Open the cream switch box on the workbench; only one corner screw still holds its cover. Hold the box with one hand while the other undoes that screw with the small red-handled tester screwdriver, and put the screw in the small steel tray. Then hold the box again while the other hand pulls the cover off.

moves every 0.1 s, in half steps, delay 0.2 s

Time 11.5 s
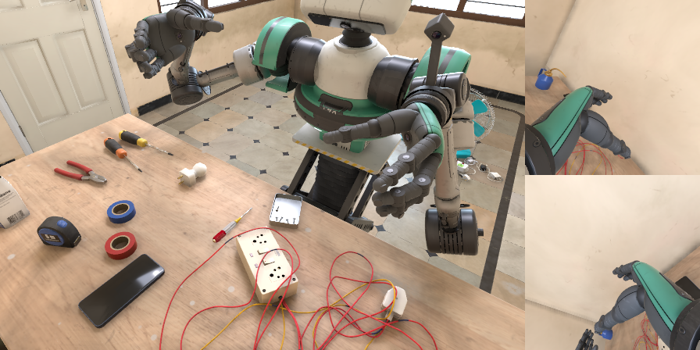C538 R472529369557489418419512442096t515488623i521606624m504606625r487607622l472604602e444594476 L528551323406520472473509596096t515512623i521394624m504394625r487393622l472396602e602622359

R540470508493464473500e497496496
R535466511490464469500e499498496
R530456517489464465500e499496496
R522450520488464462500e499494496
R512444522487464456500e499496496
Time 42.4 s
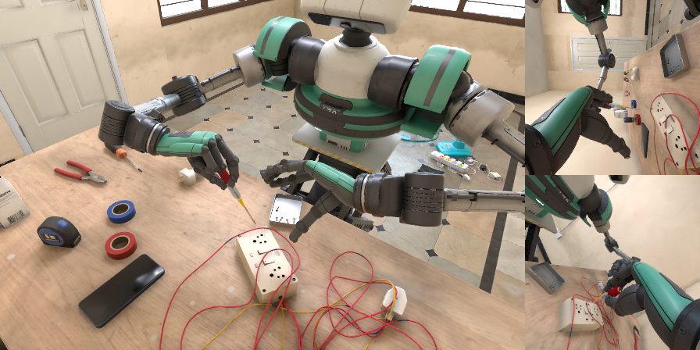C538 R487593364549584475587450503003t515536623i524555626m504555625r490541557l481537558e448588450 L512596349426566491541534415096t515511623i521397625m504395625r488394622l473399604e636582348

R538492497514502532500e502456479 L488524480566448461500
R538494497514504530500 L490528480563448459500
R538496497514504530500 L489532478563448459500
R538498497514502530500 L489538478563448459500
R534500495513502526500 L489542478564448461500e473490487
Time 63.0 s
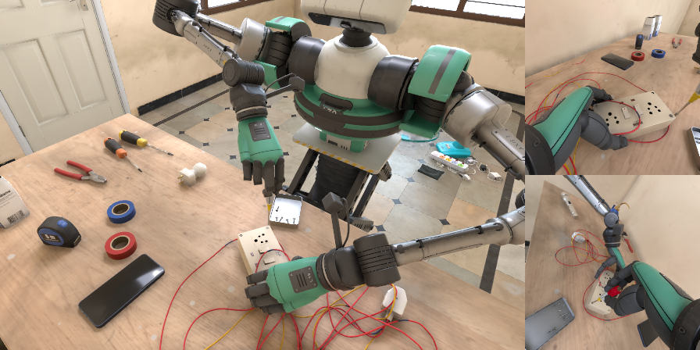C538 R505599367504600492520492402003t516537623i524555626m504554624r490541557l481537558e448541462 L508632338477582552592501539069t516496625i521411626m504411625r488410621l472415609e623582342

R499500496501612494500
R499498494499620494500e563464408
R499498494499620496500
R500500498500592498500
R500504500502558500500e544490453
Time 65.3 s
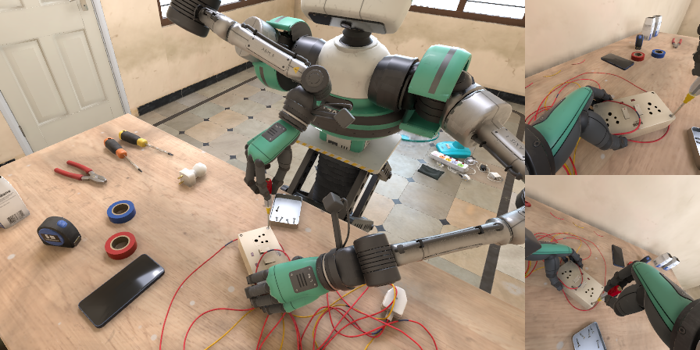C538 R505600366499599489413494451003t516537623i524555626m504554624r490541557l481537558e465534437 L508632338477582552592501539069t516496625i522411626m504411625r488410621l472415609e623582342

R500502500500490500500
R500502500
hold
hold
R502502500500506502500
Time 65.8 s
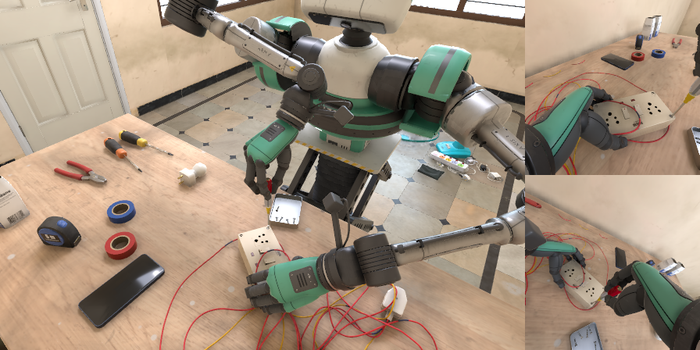C538 R505600366500599489417494445003t516537623i524555626m504554624r490541557l481537558e463534439 L508632338477582552592501539069t516496625i522411626m504411625r488410621l472415609e623582342

R502500500500512502500
R502500498500516500500
R500500498500516500500
R498500498
R495500497500500500500
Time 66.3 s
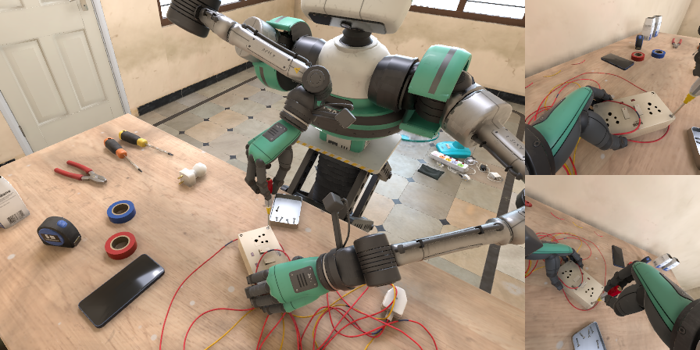C538 R505600366498599489412493453003t516537623i524555626m504554624r490541557l481537558e465534436 L508632338477582552592501539069t516496625i522411626m504411625r488410621l472415609e623582342

R498502498500496500500
R500502502500496500500
R500502500500496500500
R498502498500494500500
R500502500500494500500
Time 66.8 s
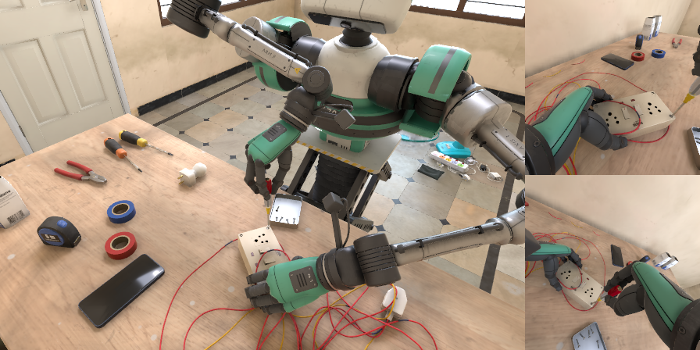C538 R505600366498599489412493452003t516537623i524555626m504554624r490541557l481537558e465534437 L508632338477582552592501539069t516496625i522411626m504411625r488410621l472415609e623582342

R502502502500494500500
R500502500
R498502498500496500500
R498504498500494500500
R500504500500492500500e497496507
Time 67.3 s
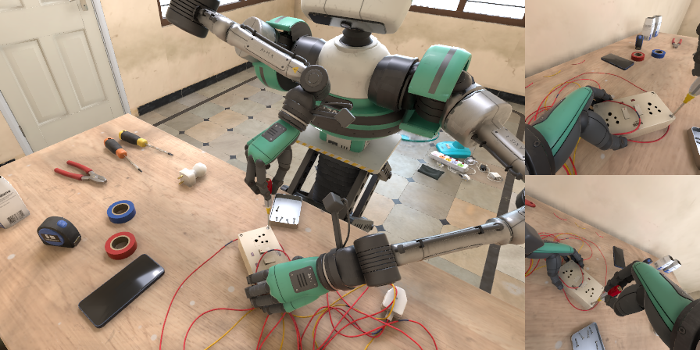C538 R505600366499599489415493449003t516537623i524555626m504554624r490541557l481537558e464534438 L508632338477582552592501539069t516496625i522411626m504411625r488410621l472415609e623582342

R500504500500494500500
R500504500
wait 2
R500500500
R500496500500502500500
R498494498500512500500
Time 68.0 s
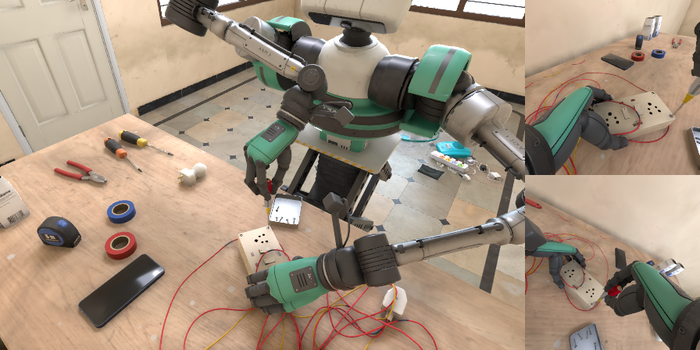C538 R505600366499599489417493445003t516537623i524555626m504554624r490541557l481537558e463534439 L508632338477582552592501539069t516496625i522411626m504411625r488410621l472415609e623582342

R498496498500524500500
R498498498500520500500
R500500498
hold
hold
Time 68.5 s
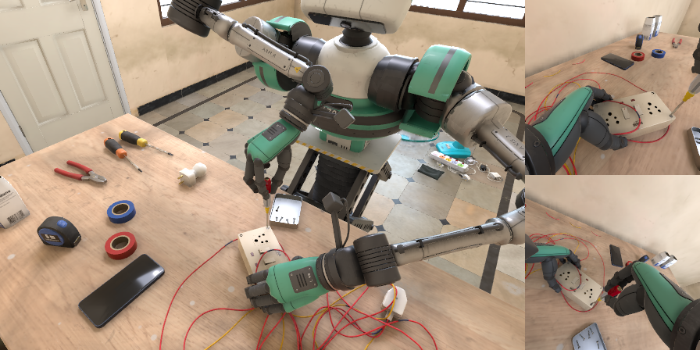C538 R505600365498599489411493455003t516537623i524555626m504554624r490541557l481537558e466533437 L508632338477582552592501539069t516496625i522411626m504411625r488410621l472415609e623582342

R500500502
R501502504498500500500
R503502504498498500500
R502502502500496500500
R502500500500494500500
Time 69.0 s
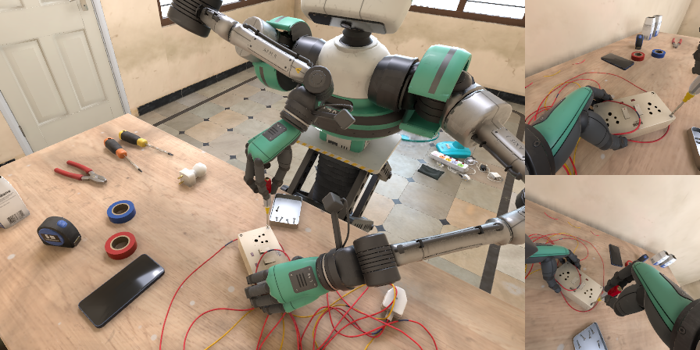C538 R505600366498599488411493455003t516537623i524555626m504554624r490541557l481537558e466533436 L508632338477582552592501539069t516496625i522411626m504411625r488410621l472415609e623582342

R498500498
R500500500500496500500
R502500502500494500500
R502500500500494500500
R498500498500496500500
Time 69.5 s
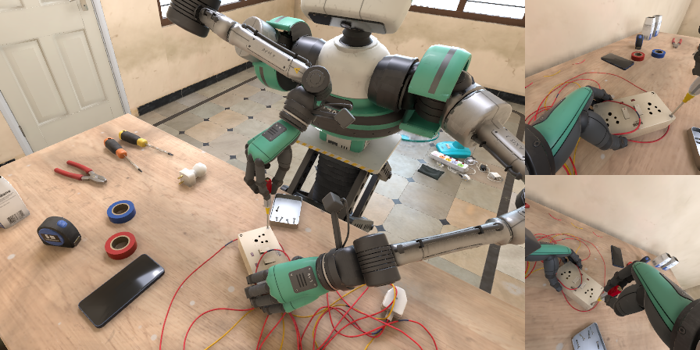C538 R505600366498599488413492452003t516537623i524555626m504554624r490541557l481537558e465534437 L508632338477582552592501539069t516496625i522411626m504411625r488410621l472415609e623582342

R498500500500496500500
R500502502500494500500
R502502502500492500500
R500504500500492500500
hold
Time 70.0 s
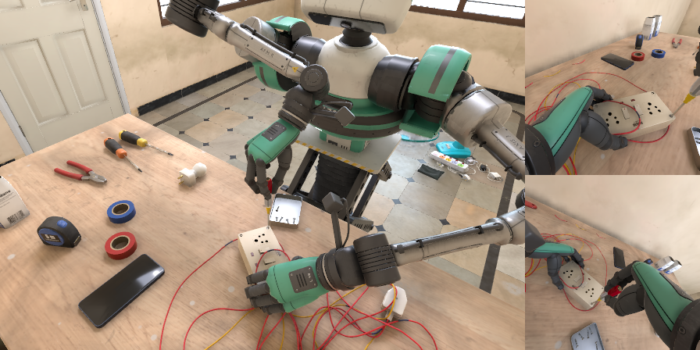C538 R505600366498599488415492447003t516537623i524555626m504554624r490541557l481537558e464534438 L508632338477582552592501539069t516496625i522411626m504411625r488410621l472415609e623582342

hold
hold
R498502498500506500500
R496500499500512500500
R498500498502512500500
R498500498502510500500
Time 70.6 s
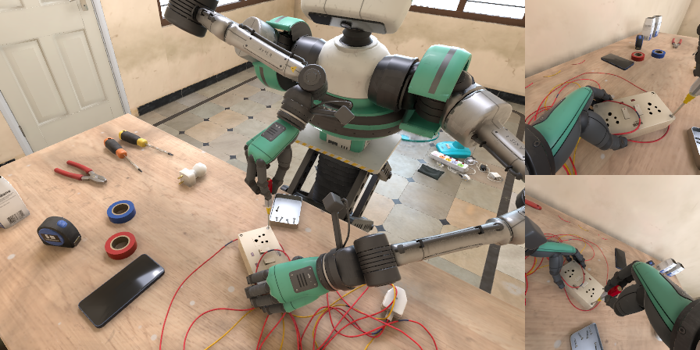C538 R505600366499599488416492446003t516537623i524555626m504554624r490541557l481537558e463534439 L508632338477582552592501539069t515496625i522411626m504411625r488410621l472415609e623582342

R498500498500506500500
hold
hold
R500500498500498500500e503492504
R500500498500496500500e501494504
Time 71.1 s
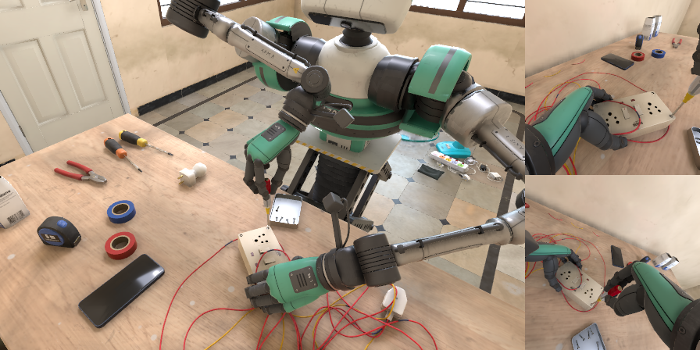C538 R505600366498599488412493452003t516537623i524555626m504554624r490541557l481537558e464534437 L508632338477582552592501539069t516496625i522411626m504411625r488410621l472415609e623582342

hold
hold
hold
R500500500500496500500
R500500502500492500500
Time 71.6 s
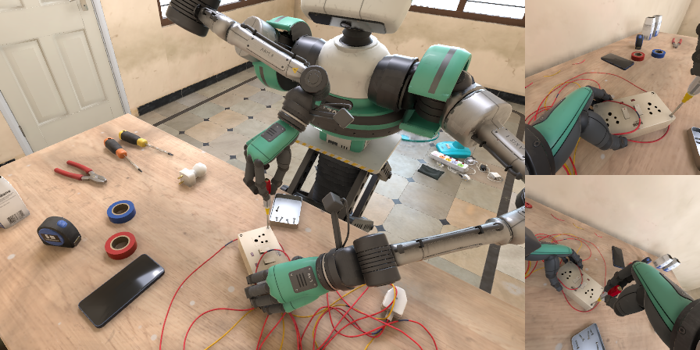C538 R505600366498599488413493451003t516537623i524555626m504554624r490541557l481537558e465533438 L508632338477582552592501539069t516496625i522411626m504411625r488410621l472415609e623582342

R502502502500490500500
R502502502500492500500
R502502500500494500500
R500500500
hold
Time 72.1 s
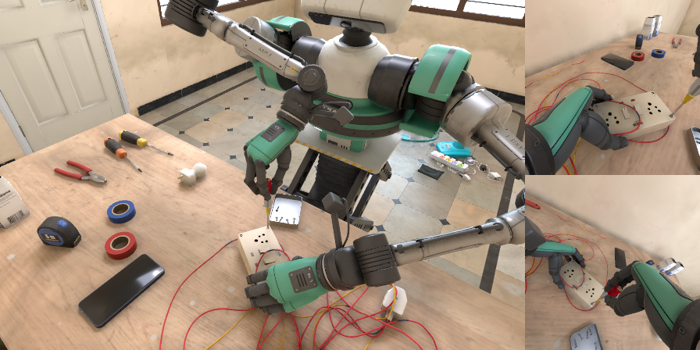C538 R505600366499599488417493445003t516537623i524555626m504554624r490541557l481537558e463534439 L508632338477582552592501539069t516496625i522411626m504411625r488410621l472415609e623582342

hold
R502502500500456502500
R502502502499410504500e441520573
R501500504499388504500
R501500504499386504500
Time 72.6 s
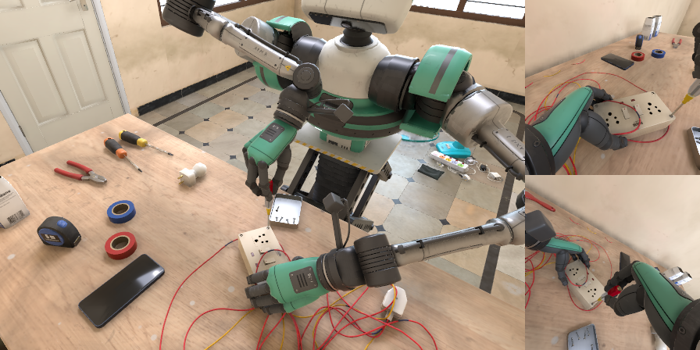C538 R505601366501599488437492423003t516537623i524555626m504554624r490541557l481537558e457536446 L508632338477582552592501539069t516496625i522411626m504411625r488410621l472415609e623582342

R502500502499396504500e453538572
R502500502498408502500e474522552
R500500502498414502500
R498500500498418502500
R498500498498420502500e485542499
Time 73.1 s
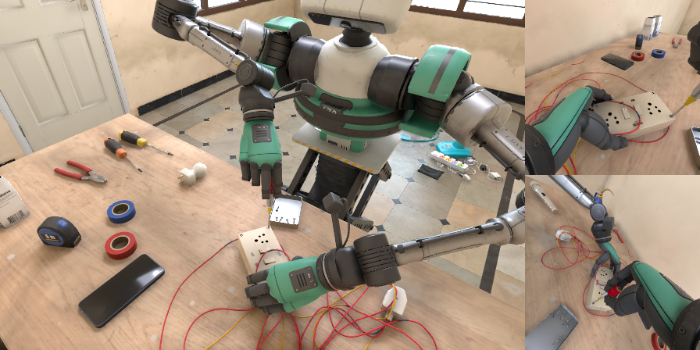C538 R506601366505600491513491401003t516537623i525556626m504554624r490541557l481537558e448543460 L508632338477582552592501539069t515496625i522411626m504411625r488410621l472415609e623582342

R498500498500418502500
R500500500501412504500
R500500500499406504500e504554448
R498500500499398504500
R498500500501390504500
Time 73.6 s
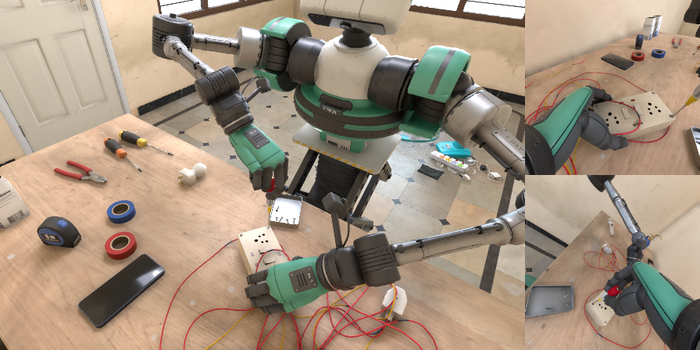C538 R506601367506600497583493444003t516537623i525556626m504554624r490541557l481537558e445557455 L508632338477582552592501539069t516496625i522412626m504411625r488410621l472415609e623582342

R500502500501386506500e550520401
R500502498499386506500
R498500498499386506500e571496406
R498502498501394506500
R498500498501432506500
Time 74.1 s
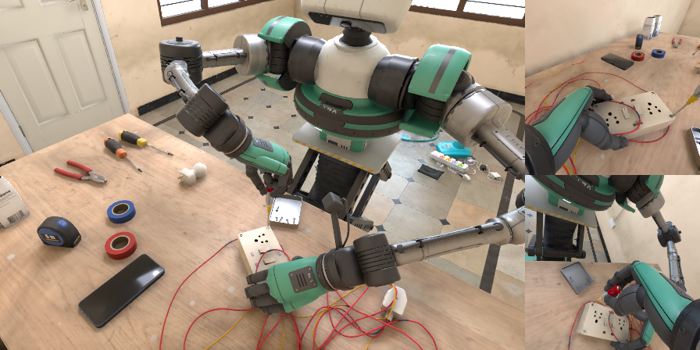C538 R505600367504600501592496540003t517537623i525556626m504554624r490541557l481537558e458562431 L508632338477582552592501539069t516496625i522412626m504411625r488410621l472415609e623582342

R500500498501472504500
hold
hold
Rl500498502
hold
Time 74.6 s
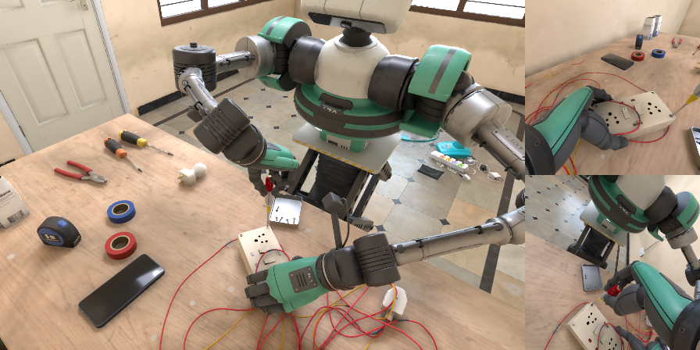C538 R505600367502600502576497565002t518537623i525556626m504553624r490541557l481536559e464562425 L508632338477582552592501539069t516496625i522411626m504411625r488410621l472415609e623582342

R500502500500500502500l501498503
R498502500
hold
R498502498l501500501
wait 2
R500500500500516500500
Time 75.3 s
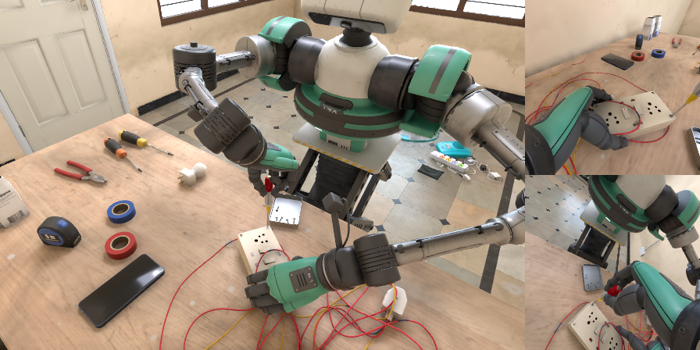C538 R505601367501600502576498565002t518537623i525556626m504553624r490541557l481534562e464562424 L508632338477582552592501539069t516496625i522411626m504411625r488410621l472415609e623582342

R500498500500530500500
R498496500500534498500e474496525
R500492500500536498500
R500490500500566498500
R502492500499598496500e437494584
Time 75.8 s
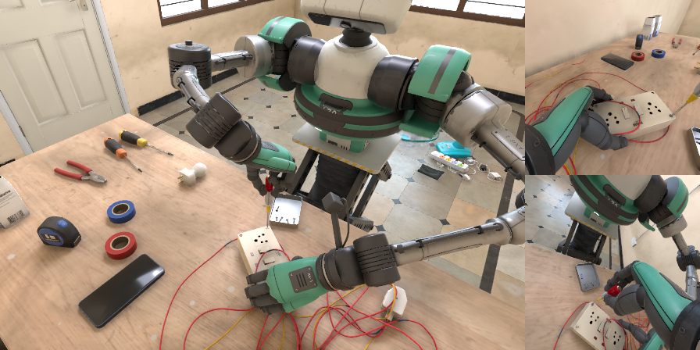C538 R505600367502600502587497549003t518537623i525556626m504553624r490541557l481534562e461562428 L508632338477582552592501539069t516496625i522411626m504411625r488410621l472415609e623582342

R500496502499616494500e433486605
R500496502498620492500
R502498502498616492500e459468602
R502498500499608494500
R504498499499596494500
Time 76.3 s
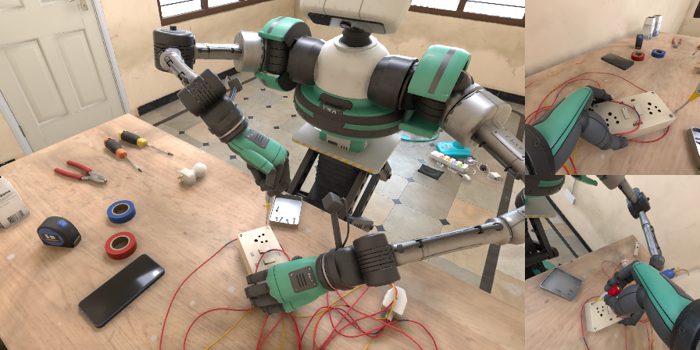C538 R505599367506600498592494462002t517537623i525556626m504553624r490541557l481534562e448559448 L508632338477582552592501539069t516496625i522411626m504411625r488410621l472415609e623582342

R504500499499586494500e507430546
R502500500499580494500e522414530
R500498500499578496500
R500498500501578496500e528442497
R500500500501578496500e514486477
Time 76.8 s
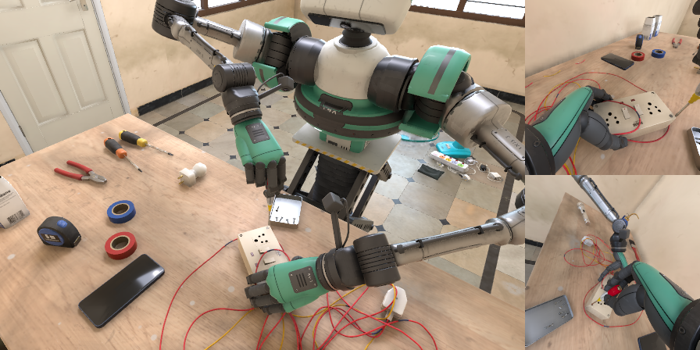C538 R506599366506599492529490405002t517537623i525556626m504553624r490541557l481534562e449539463 L508632338477582552592501539069t516496625i522411626m504411625r488410621l472415609e623582342

R500500498501588496500e509510453
R497500496501604496500
R497498494499616496500
R499498494499622496500e581458403
R500500498502604498500
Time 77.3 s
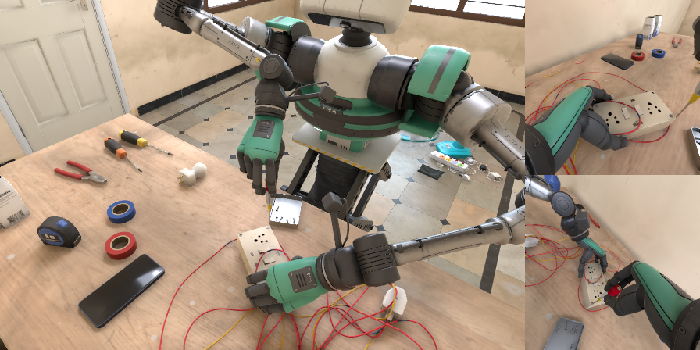C538 R505599366503599489457491410002t517537623i525556626m504553624r490541557l481534562e453537455 L508632338477582552592501539069t516496625i522412626m504411625r488410621l472415609e623582342

R500502500502568500500
R498504500502534500500
R498504502502514500500
hold
hold
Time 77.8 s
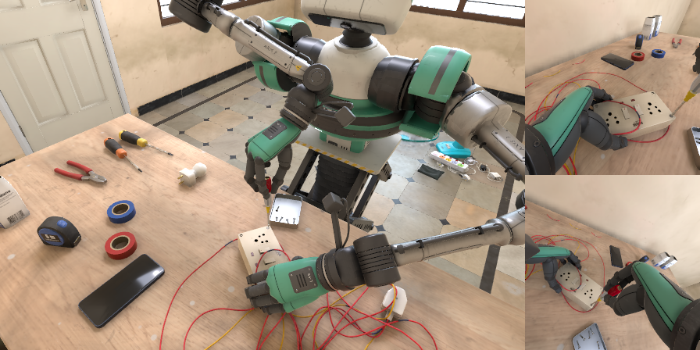C538 R505599366498599488411493455002t517537623i525556626m504553624r490541557l481534562e467531437 L508632338477582552592501539069t516496625i522412626m504411625r488410621l472415609e623582342

hold
hold
R500502500498500500500
R502504502496500501500
hold
R500502500
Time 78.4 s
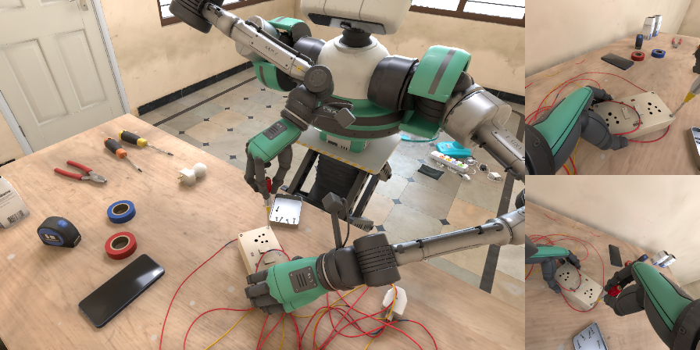C538 R505600366497599488411492456002t517537623i525556626m504553624r490541557l481534562e467531437 L508632338477582552592501539069t516496625i522412626m504411625r488410621l472415609e623582342

R498502498500498500500
R498500498500496500500
R498500498500494500500
R498500498
R498502498500496500500
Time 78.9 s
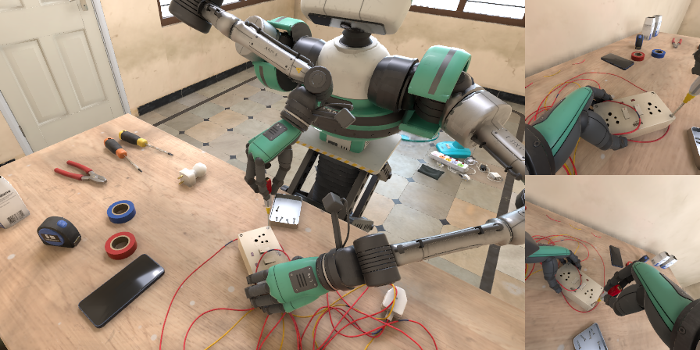C538 R505600366497599487412491453002t517537623i525556626m504553624r490541557l481534562e466532438 L508632338477582552592501539069t516496625i522411626m504411625r488410621l472415609e623582342

R498502498500494500500
hold
R498502500500496502500
R500502502500492502500
R502502502500490500500
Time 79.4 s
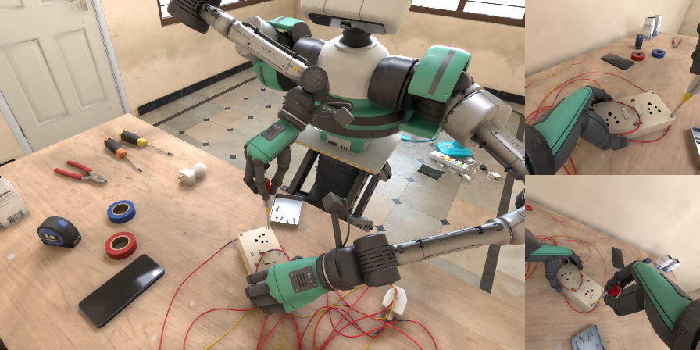C538 R504600366497599487414491450002t517537623i525556626m504553624r490541557l481534562e465532438 L508632338477582552592501539069t516496625i522412626m504411625r488410621l472415609e623582342

R502502500500492500500
R500504500
R500504500500498500500
hold
hold
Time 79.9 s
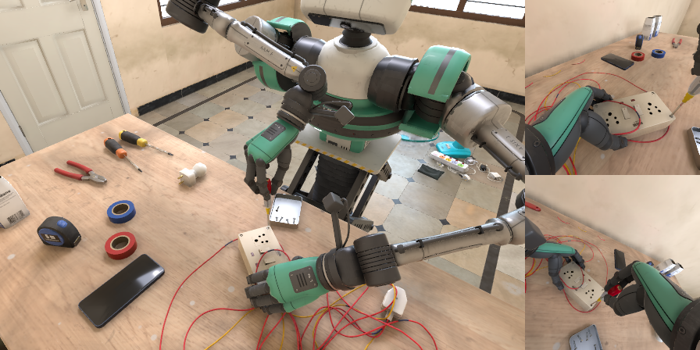C538 R505600366498599486417490445002t517537623i525556626m504553624r490541557l481534562e464532439 L508632338477582552592501539069t515496625i522412626m504411625r488410621l472415609e623582342

R500502500502514500500e514492489
R498502500502526498500
R498502500500532498500
R498502500500530500500
R498502500500530500500
R500502500500526498500
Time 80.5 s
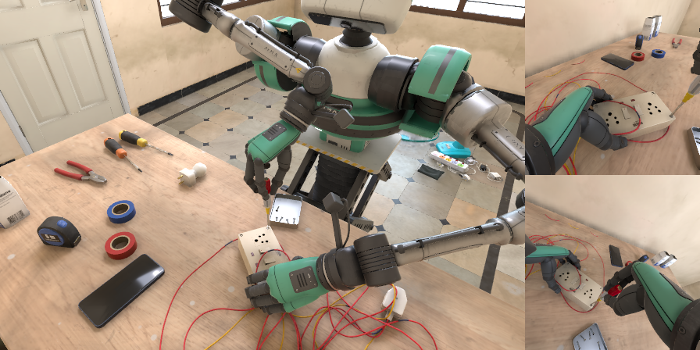C538 R505600366497599487410492458002t517537623i525556626m504553624r490541557l481534562e467531437 L508632338477582552592501539069t515496625i522412626m504411625r488410621l472415609e623582342

R500502500500506500500
R500502500502486500500
hold
R500502500500494500500
hold
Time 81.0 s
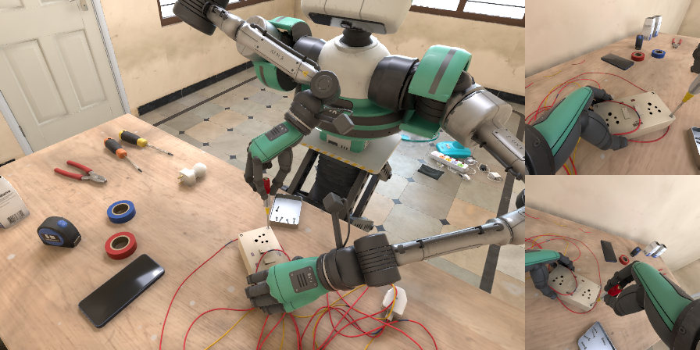C538 R505600366496599487406492468002t517537623i525556626m504553624r490541557l481534562e469532435 L508632338477582552592501539069t515496625i522412626m504411625r488410621l472415609e623582342

hold
R500498500
R500494500500502500500
R500490498500514500500e515492493
R502488498500526500500e522492486
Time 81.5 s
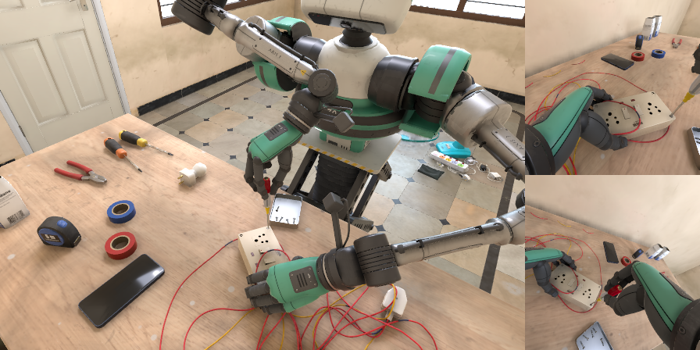C538 R505600366496599487407492465002t517537623i525556626m504553624r490541557l481534562e468532435 L508632338477582552592501539069t516496625i522412626m504411625r488410621l472415609e623582342

R504492497500522500500e518496486
hold
hold
hold
hold
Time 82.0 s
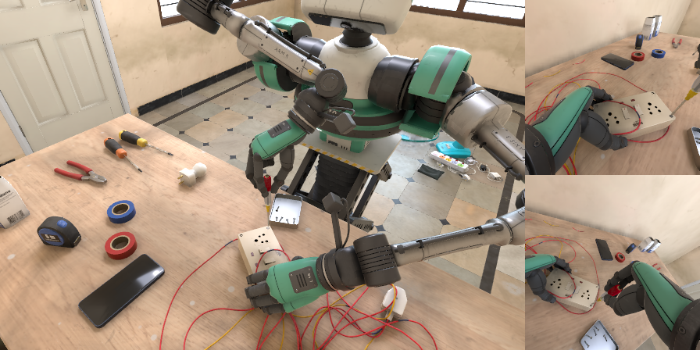C538 R505598366495599488403492478002t517537623i525556626m504553624r490541557l481534562e472531433 L508632338477582552592501539069t516496625i522412626m504411625r488410621l472415609e623582342

R503500493507514503500
R506502489511528506500
R508504490509534506500
R503504495503534504500
R498504498500534500500e525504481
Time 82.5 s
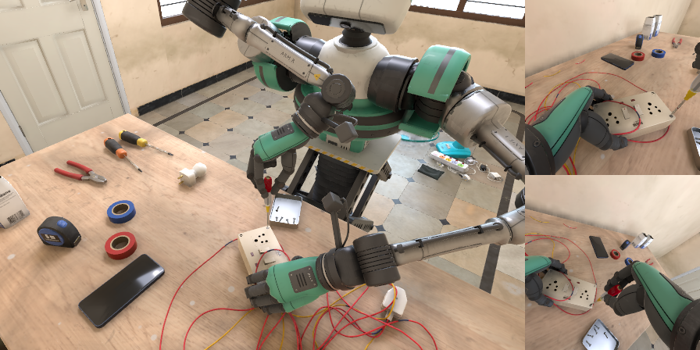C538 R506599365491599494401490493002t517537623i525556626m504553624r490541557l481534562e478532427 L508632338477582552592501539069t516496625i522411626m504411625r488410621l472415609e623582342

R498504498500532500500e528498484
R500502498500530500500
R500500498500524500500
R498500500500514500500e500512492
hold
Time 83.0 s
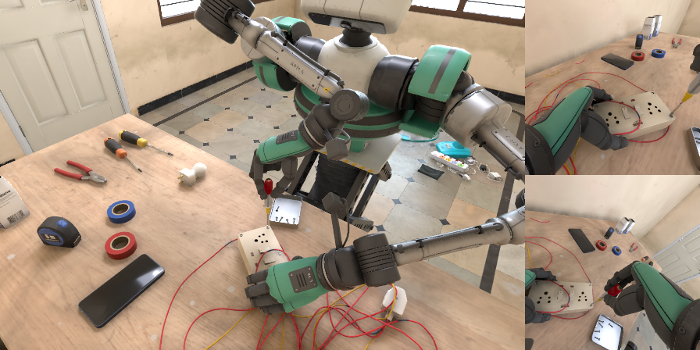C538 R506599364490599497403490520002t517537623i525556626m504553624r490541557l481534562e483533423 L508632338477582552592501539069t516496625i522411626m504411625r488410621l472415609e623582342

R500500500
hold
hold
hold
R502502500e497508496
Re495512495
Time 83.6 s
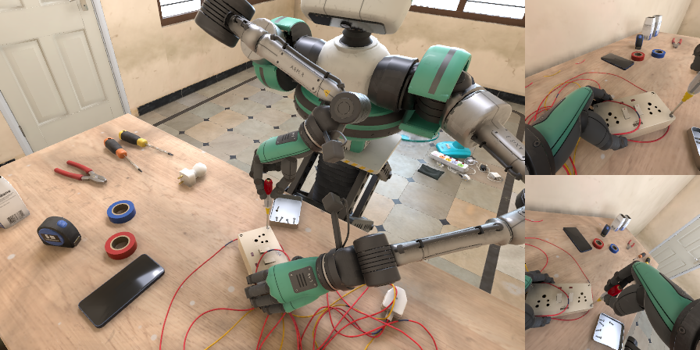C538 R506599365489599497403490522002t517537623i525556626m504553624r490541557l481534562e483534422 L508632338477582552592501539069t516496625i522412626m504411625r488410621l472415609e623582342

R502502500
R500502500500498500500
R502502500500494500500
R502500500500490500500
R504500501500490500500
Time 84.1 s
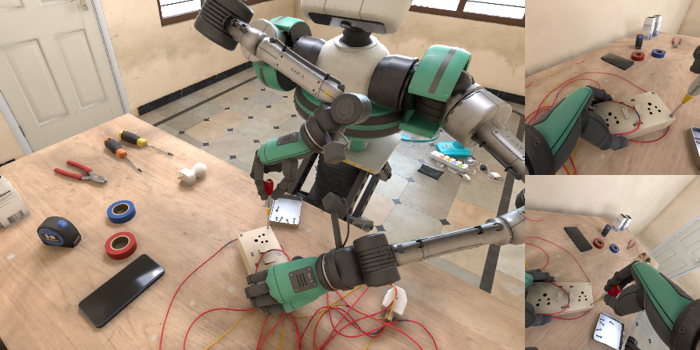C538 R506600365489599497403490521002t517537623i525556626m504553624r490541557l481534562e482536422 L508632338477582552592501539069t516496625i522412626m504411625r488410621l472415609e623582342

R504500501500490500500e503488506
R502500500500490500500e508480509
R502502500500490500500e508482509
Re503490506
R500500500
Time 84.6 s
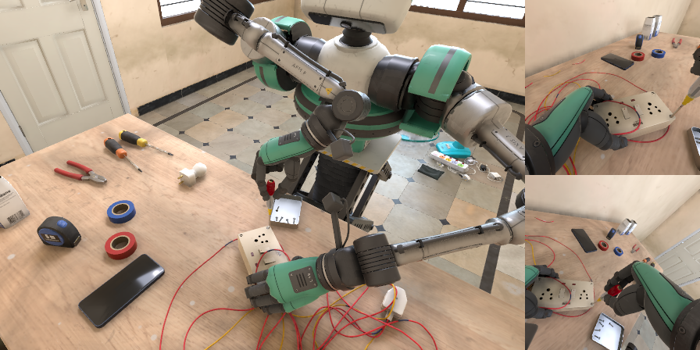C538 R507600365489599496401490512002t517537623i525556626m504553624r490541557l481534562e483532423 L508632338477582552592501539069t516496625i522412626m504411625r488410621l472415609e623582342

hold
hold
R500500500500494500500
R500498500500488500500
R496498503500484500500
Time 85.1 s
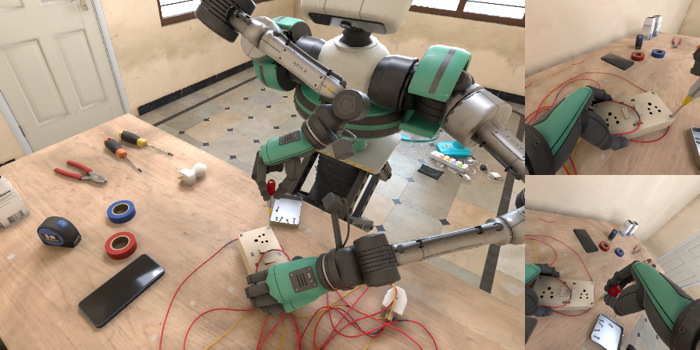C538 R507600365489599496401490511002t517537623i525556626m504553624r490541557l481534562e483532424 L508632338477582552592501539069t516496625i522412626m504411625r488410621l472415609e623582342

R495498505500482500500
R497500505500484500500
R498502502500490500500
R498502500500492500500
hold
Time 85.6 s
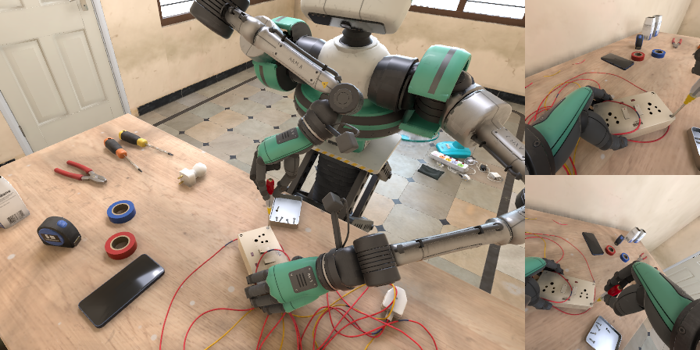C538 R506600365490599495401490496002t517537623i525556626m504553624r490541557l481534562e480531426 L508632338477582552592501539069t516496625i522412626m504411625r488410621l472415609e623582342

R496502499500496500500
R496502499500496500500
hold
hold
hold
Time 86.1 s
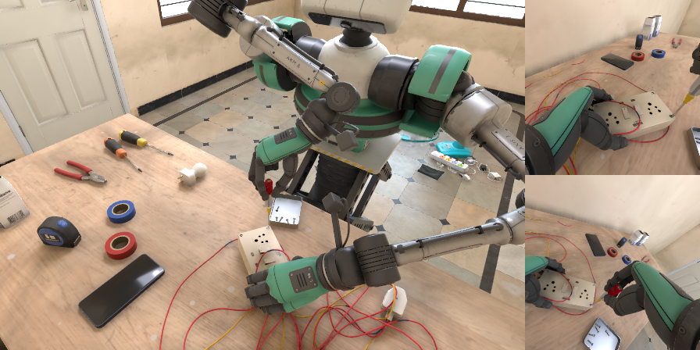C538 R506600365490599494401490492002t517537623i525556626m504553624r490541557l481534562e479531427 L508632338477582552592501539069t516496625i522412626m504411625r488410621l472415609e623582342

hold
R498500498500498500500
R496500499500496500500
hold
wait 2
R500502500
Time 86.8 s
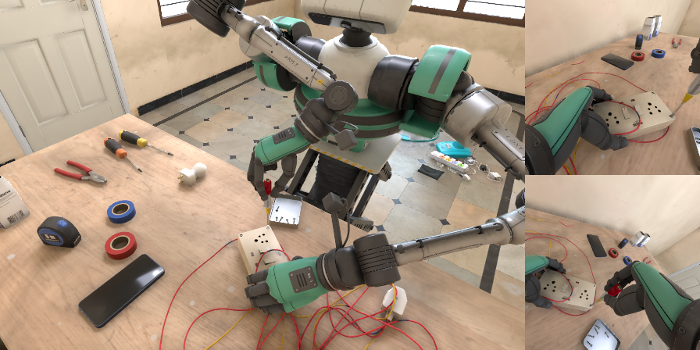C538 R505600365490599494401490491002t517537623i525556626m504553624r490541557l481534562e478530428 L508632338477582552592501539069t516496625i522412626m504411625r488410621l472415609e623582342

R500502500500498500500
R500502500502490500500
R500502502502480500500
R500502502500472500500
R500502502500468500500
R500500502500464498500e477492527
R498500502500462498500
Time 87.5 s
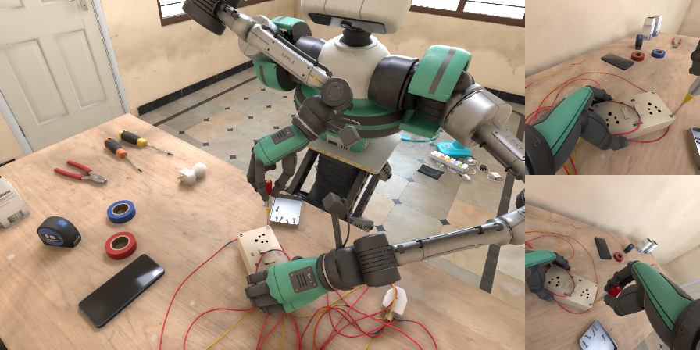C538 R506600365491599493404490473002t517537623i525556626m504554624r490541557l481534562e475530431 L508632338477582552592501539069t516496625i522412626m504411625r488410621l472415609e623582342

R498502502500462500500
R498502502500464500500
R500502500500476500500
hold
hold
